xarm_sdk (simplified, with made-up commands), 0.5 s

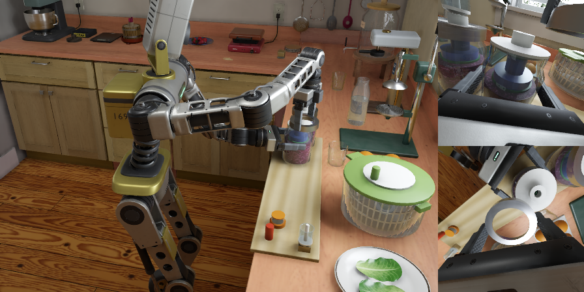R 508 4 1114, 0 0 -100, 49 87 0, 93. L 504 76 1008, 99 14 -8, 14 -99 0, 100. Base. Camera 334 -1221 1703, -7 87 -49, 100 9 0
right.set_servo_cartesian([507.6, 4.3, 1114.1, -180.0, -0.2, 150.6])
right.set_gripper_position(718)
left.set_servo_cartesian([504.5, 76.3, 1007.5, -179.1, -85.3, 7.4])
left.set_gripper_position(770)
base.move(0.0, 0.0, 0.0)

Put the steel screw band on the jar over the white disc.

right.set_servo_cartesian([503.9, 74.4, 1123.3, -180.0, 0.3, 175.8])
right.set_gripper_position(641)
left.set_servo_cartesian([504.2, 76.3, 1007.4, -178.9, -85.0, 7.2])
left.set_gripper_position(692)
